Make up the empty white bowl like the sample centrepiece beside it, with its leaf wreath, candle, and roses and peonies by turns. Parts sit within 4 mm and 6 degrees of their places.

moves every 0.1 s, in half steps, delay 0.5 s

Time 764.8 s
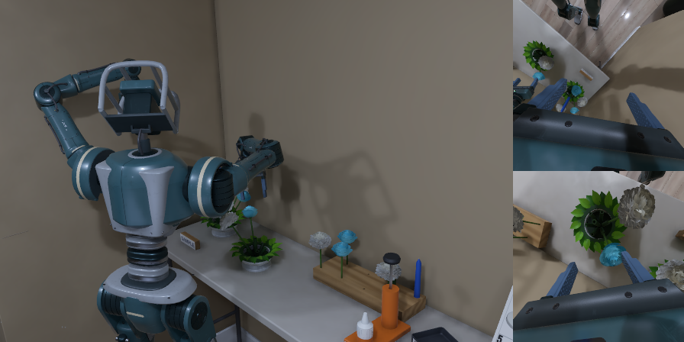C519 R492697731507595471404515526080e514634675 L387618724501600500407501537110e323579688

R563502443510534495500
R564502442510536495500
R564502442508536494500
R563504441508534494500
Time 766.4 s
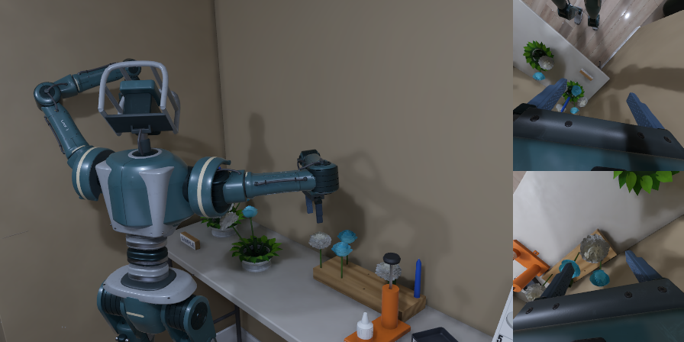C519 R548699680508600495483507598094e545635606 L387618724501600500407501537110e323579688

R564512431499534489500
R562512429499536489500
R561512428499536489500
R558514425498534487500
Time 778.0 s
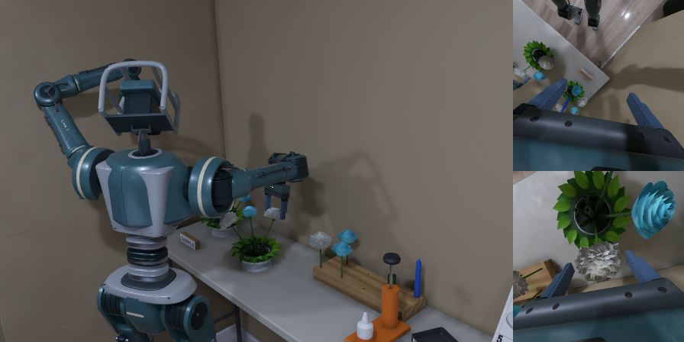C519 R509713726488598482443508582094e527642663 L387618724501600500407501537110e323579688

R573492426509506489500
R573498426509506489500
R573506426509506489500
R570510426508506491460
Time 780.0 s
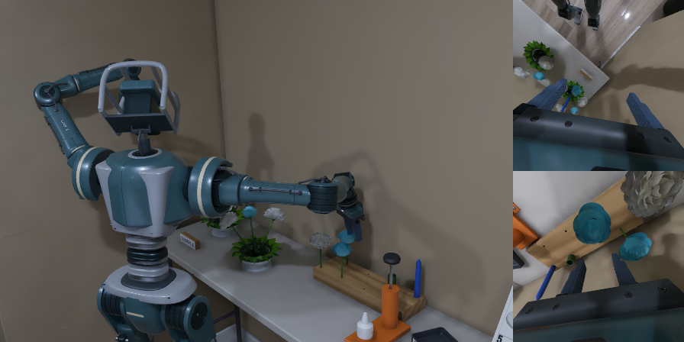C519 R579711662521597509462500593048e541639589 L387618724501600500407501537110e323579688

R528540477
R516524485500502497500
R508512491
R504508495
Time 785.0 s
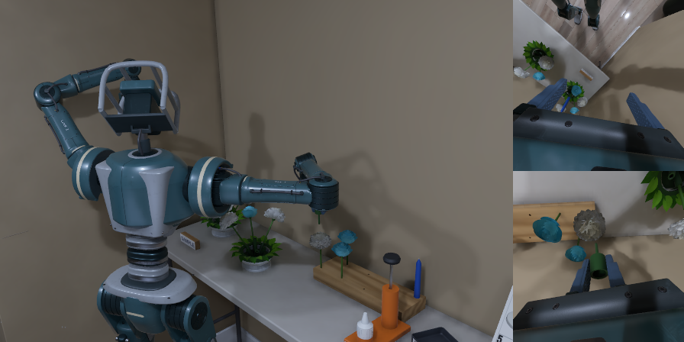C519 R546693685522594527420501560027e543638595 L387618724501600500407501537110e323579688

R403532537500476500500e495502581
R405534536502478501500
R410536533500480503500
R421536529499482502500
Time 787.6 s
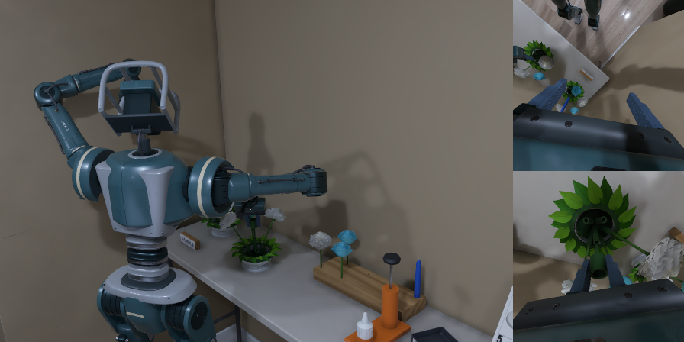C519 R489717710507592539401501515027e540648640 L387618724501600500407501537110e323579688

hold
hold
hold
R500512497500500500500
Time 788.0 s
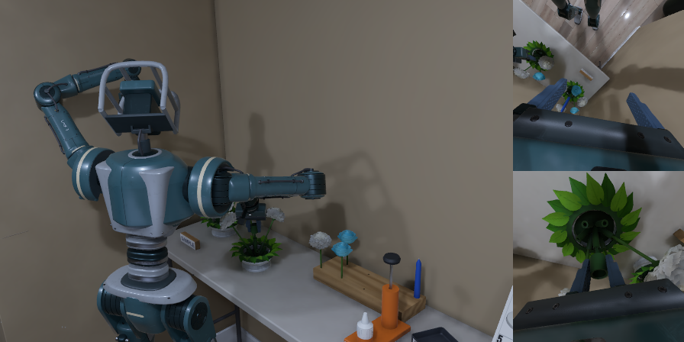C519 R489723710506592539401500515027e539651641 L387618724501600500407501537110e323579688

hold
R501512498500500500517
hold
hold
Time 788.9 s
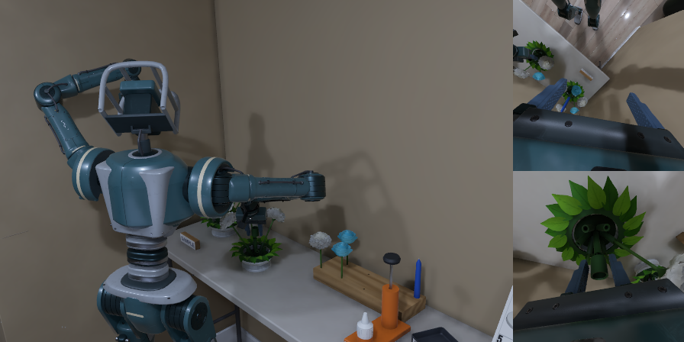C519 R489726710507592539401501515042e539652641 L387618724501600500407501537110e323579688

hold
hold
hold
R500480500e503484500
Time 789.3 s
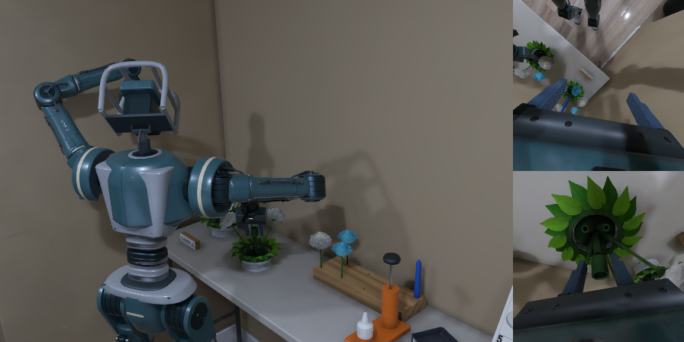C519 R489725710507592539401501515044e539652641 L387618724501600500407501537110e323579688

R500456500e507474495
R505438497500502500500e509466489
R516430490499504502500
R541436475497510500500
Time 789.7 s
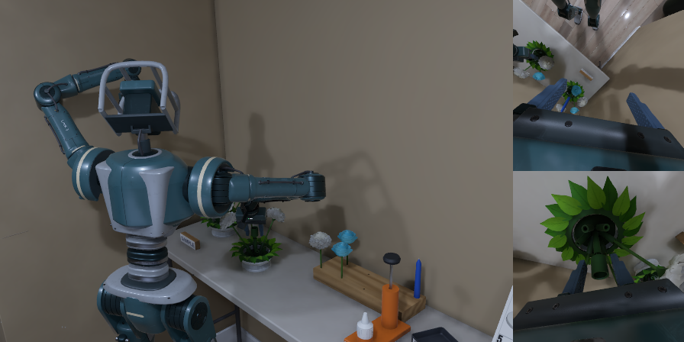C519 R489725710507592539401501515044e539652641 L387618724501600500407501537110e323579688

R570452457497518500500
R584468446497524500500
R590480443496526502500
R590488443496526502500
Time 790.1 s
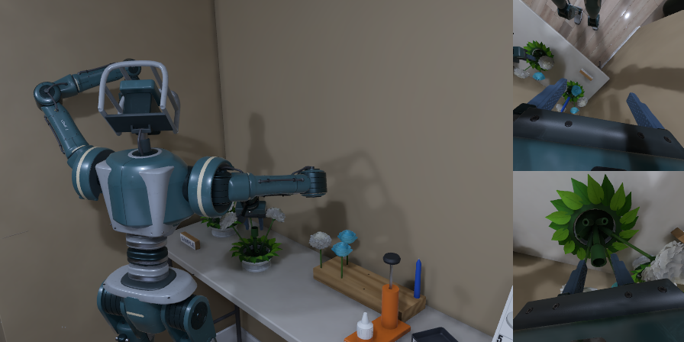C519 R489717709507592539401500516044e540647640 L387618724501600500407501537110e323579688

R591492444497524500500
R591496444497524500500
R591498442496526502500
R591500442496526502500
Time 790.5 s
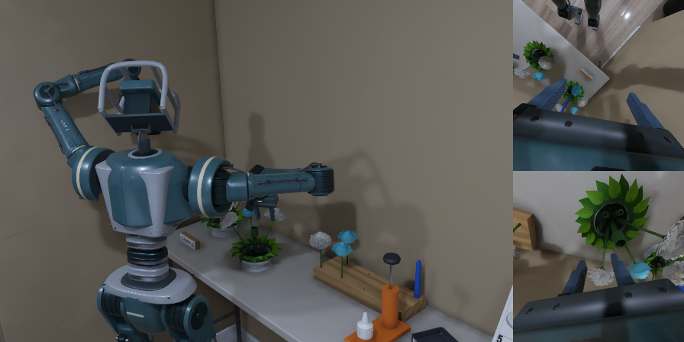C519 R502706701511592537404500528044e544641624 L387618724501600500407501537110e323579688

R591502442499526502496
R591502442499526502500
R590504443496526502500
R590504443496526502500
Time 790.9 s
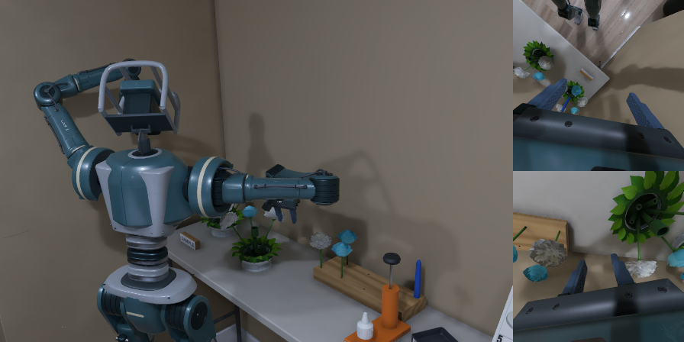C519 R523703689516593532411500546044e545640604 L387618724501600500407501537110e323579688

R591504442499526502500
R590506440499524502500e485502466
R588506442497524503500e487506475 Le501502498
R589504445497526503500e489502485
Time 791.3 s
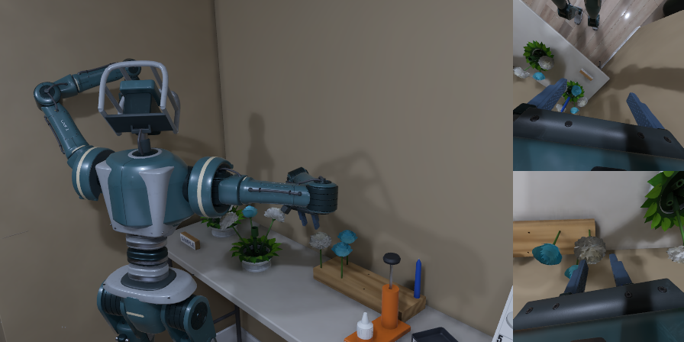C519 R543704676520594526422499562040e541639587 L387618724501600500407501537110e323579688

R590504443499526502500e495498490
R588508442499526502500e495500496
R587508441499526502500e502502501
R588506442499526502500e503502508
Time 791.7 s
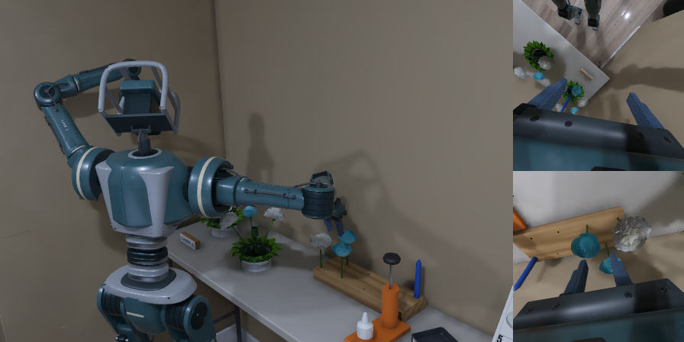C519 R563705663523595520435500576040e537639579 L387618724501600500407501537110e323579688

R590506443499526502500
R587504443499524502500
R586504442499524502500
R577504448499522502500
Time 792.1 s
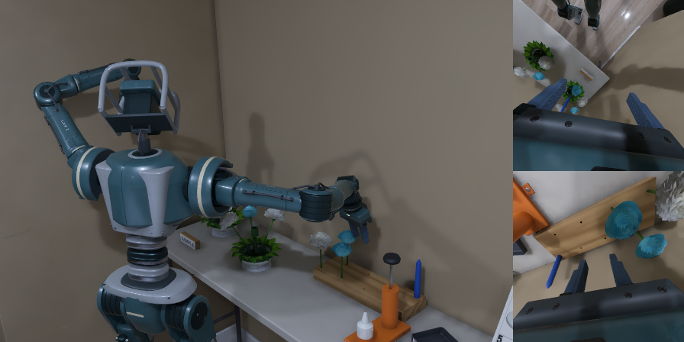C519 R582706650524596514452499588040e536639576 L387618724501600500407501537110e323579688

R565504456500518500500
R546502469498512499500
R527504478498506499500
R515504489
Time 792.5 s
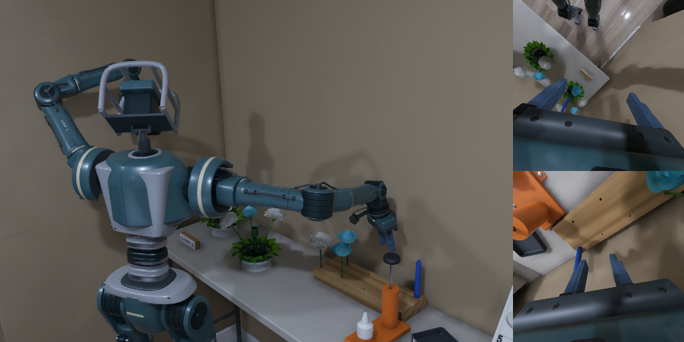C519 R602707637525597509470499595040e537639579 L387618724501600500407501537110e323579688

R508504494
hold
hold
hold
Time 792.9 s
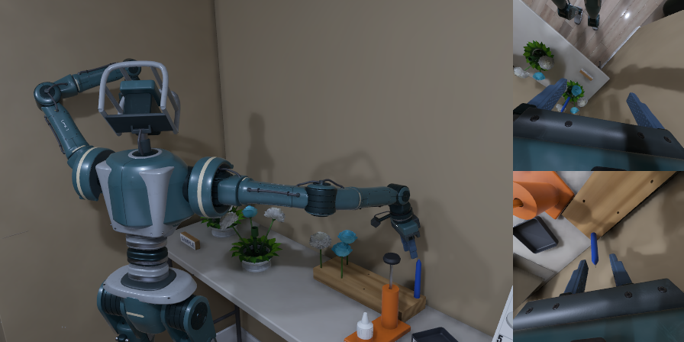C519 R616708627525597505483499598040e540639586 L387618724501600500407501537110e323579688

R504516498
R508532499500502497500
R510540501
R513540503500500500495
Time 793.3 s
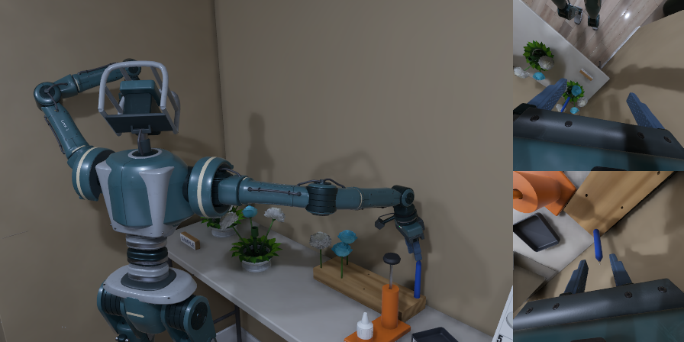C519 R618709626525597505483500599040e541639587 L387618724501600500407501537110e323579688

R514542502
R514542502500500500495
R510538501498500499495
R509530502498500499495
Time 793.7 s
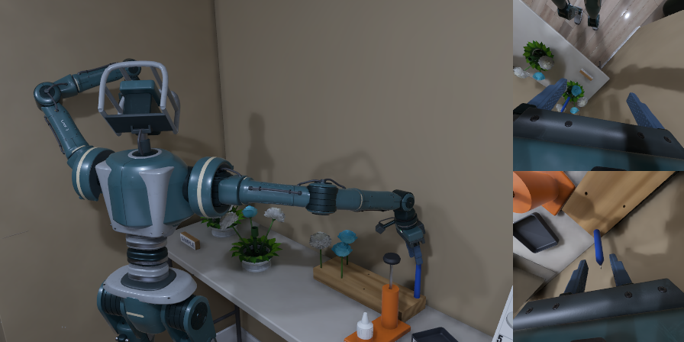C519 R620715626526596504484500599040e542640590 L387618724501600500407501537110e323579688

R506518502500500500495
hold
hold
R500498497500500500495
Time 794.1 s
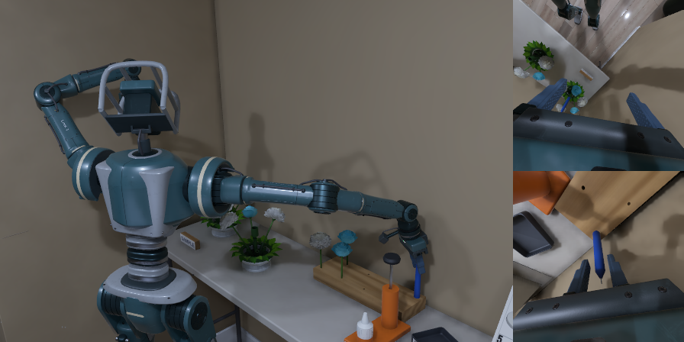C519 R623723626526597504484500599030e543643596 L387618724501600500407501537110e323579688

hold
R500500500500500500495
hold
R500500500500500500495
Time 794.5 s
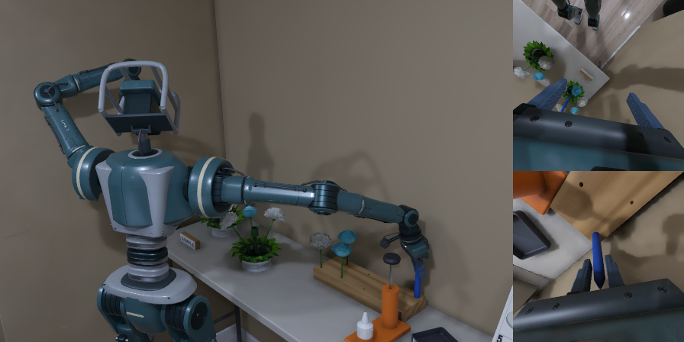C519 R623726626526597504484500599025e544645600 L387618724501600500407501537110e323579688

hold
R500500500500500500495
hold
hold
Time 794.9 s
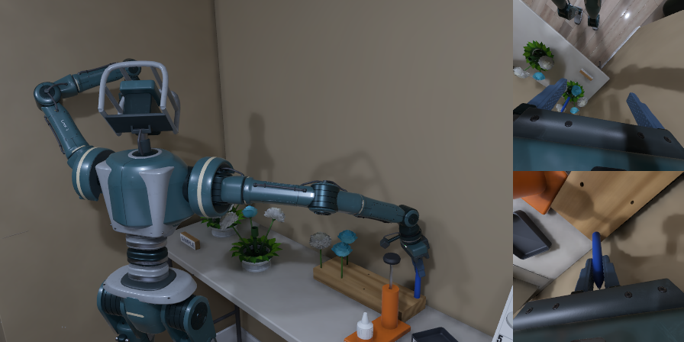C519 R623726626526597504484500599017e544645600 L387618724501600500407501537110e323579688

R500482500
R500462500
R500446500
R498442499
R489442501500498500500
R472446505500494503500
R443454514499490504500
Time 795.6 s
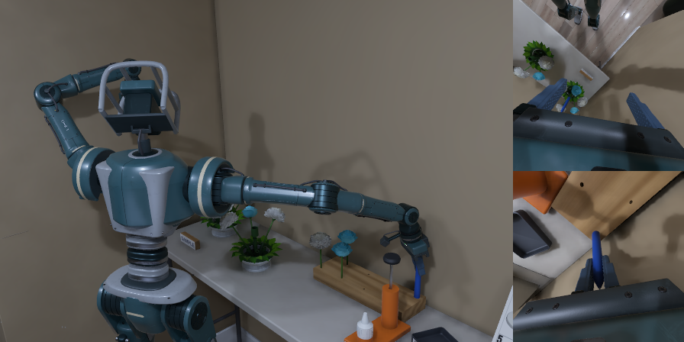C519 R623723626526597504484500599016e544644599 L387618724501600500407501537110e323579688

R416462520498486506500
R404468522498482506500e472502435 Le498500499
R401474525498480506500e474508448
R400478529498480506500
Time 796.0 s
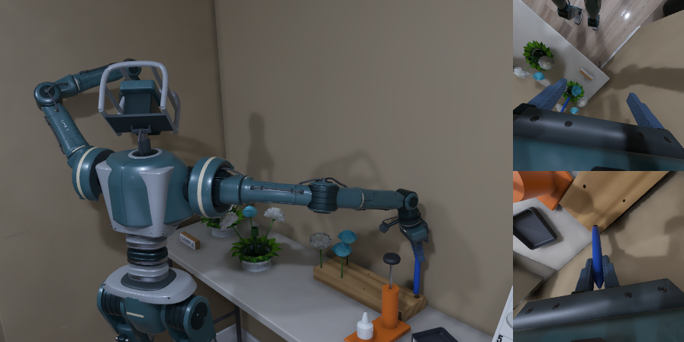C519 R622711627526597504483500598016e542641593 L387618724501600500407501537110e323579688

R400480532496482507500
R400480535496482507500
R400482538498480506500
R402484539498480506500e492502488
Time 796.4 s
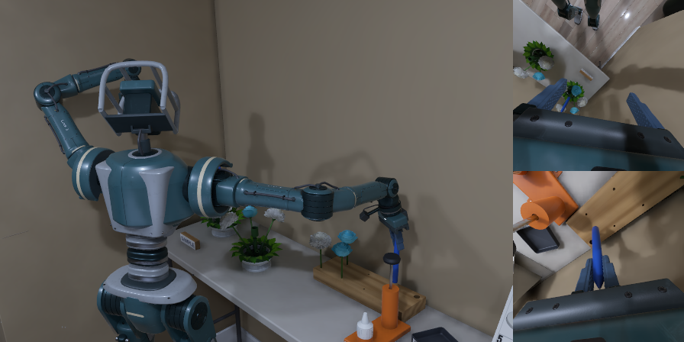C519 R603702631522597505472501596016e537639579 L387618724501600500407501537110e323579688

R403482540498480506500e498506499
R402482545499480504500e503504505
R402484547499480504500e509500514
R407484549497480503500
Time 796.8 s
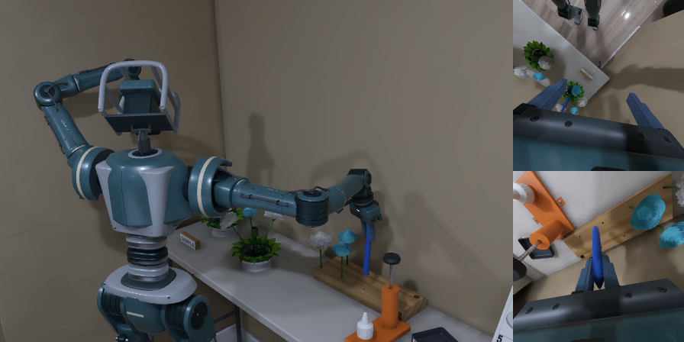C519 R582697638518598506458503591016e533640571 L387618724501600500407501537110e323579688

R408482553499482502500
R411482555500482503500
R413482557502480501500
R415482561502480501500
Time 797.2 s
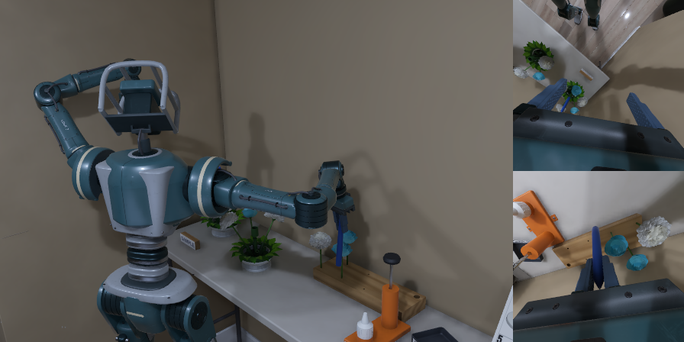C519 R558693648515599507443503582016e533640571 L387618724501600500407501537110e323579688

R418482563502482501500
R421482566503482500500
R421482569504482498500
R424482572504482498500e516480597
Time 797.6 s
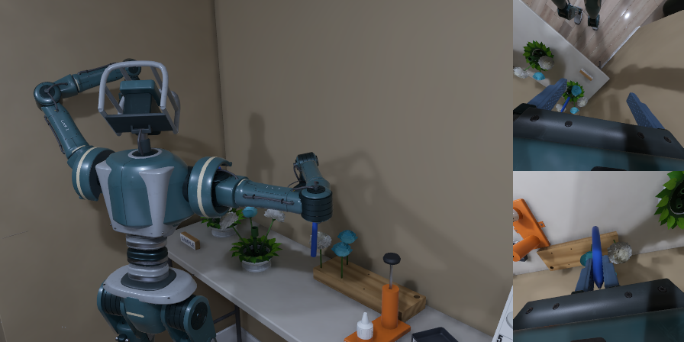C519 R538689660513599509432503573016e538639580 L387618724501600500407501537110e323579688

R427480574506482500500
R430478577507484498500
R430482574507484498500
R434482572507484498500
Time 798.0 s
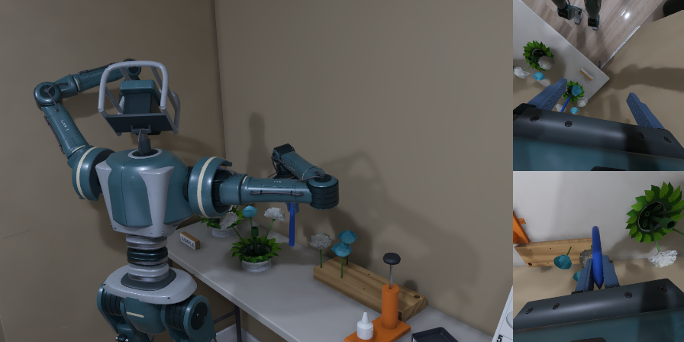C519 R523685672513599512423502564016e543637594 L387618724501600500407501537110e323579688

R439484566507486498500
R454488550507490498500
R472492532506494500500
R487496515502496501500
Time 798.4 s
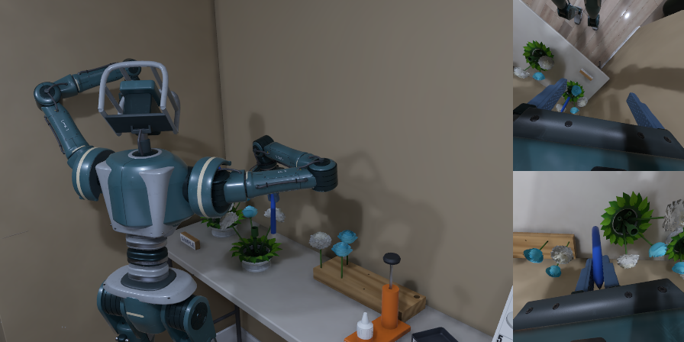C519 R505680691512598518415501553016e544632622 L387618724501600500407501537110e323579688

hold
hold
hold
hold
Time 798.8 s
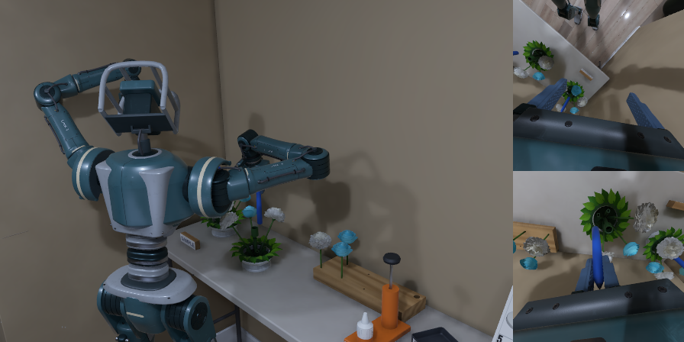C519 R495678701512597523411501546016e542630635 L387618724501600500407501537110e323579688

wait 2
R492506509
R486514519
R482520524
R480520525501500498500
R484516521
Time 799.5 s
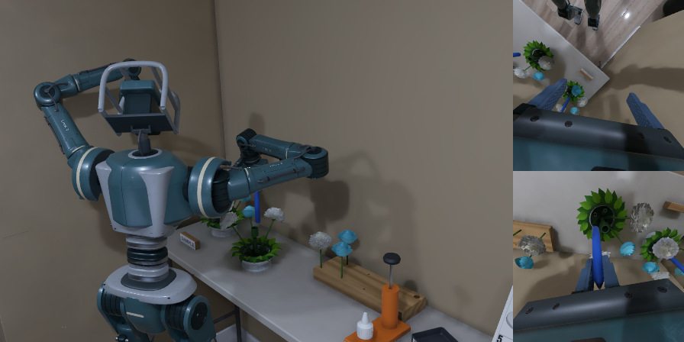C519 R494678702511597523411500545016e541630637 L387618724501600500407501537110e323579688

R490514515e494500516
R496516510e496496507
R502518507e499502502
R505518507e500510500
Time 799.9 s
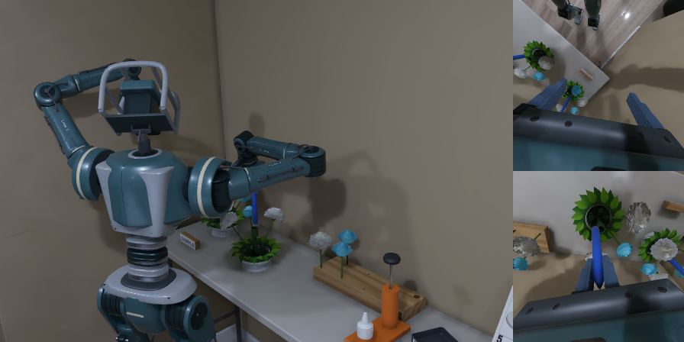C519 R491681707512597523411500545016e539631642 L387618724501600500407501537110e323579688

R506520505
R503526503
R502528501
R500528500
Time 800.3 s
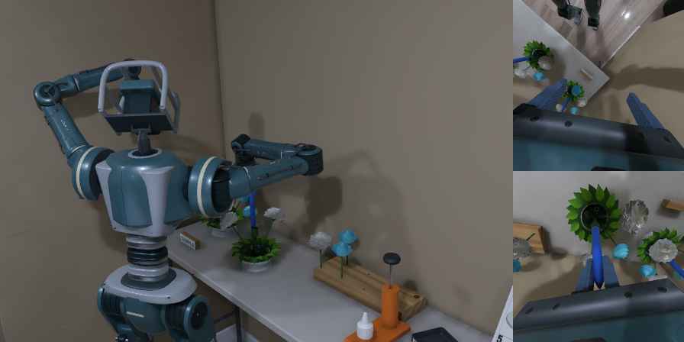C519 R489685710512597523411500545016e538631646 L387618724501600500407501537110e323579688

R498526499
R498516499
hold
hold
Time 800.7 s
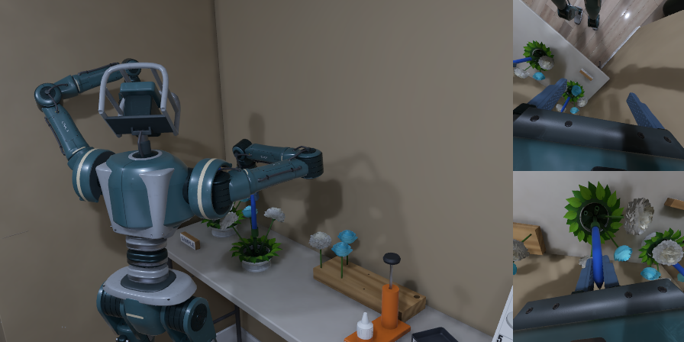C519 R490690711512597523411500545016e538634646 L387618724501600500407501537110e323580688

R501500498500500500520
hold
hold
hold
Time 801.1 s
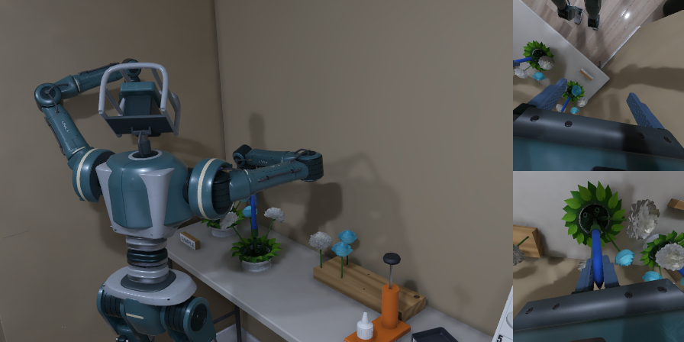C519 R490694711512596523411500545016e538636646 L387618724501600500407501537110e323580688

hold
hold
hold
R495482496 Le496490502
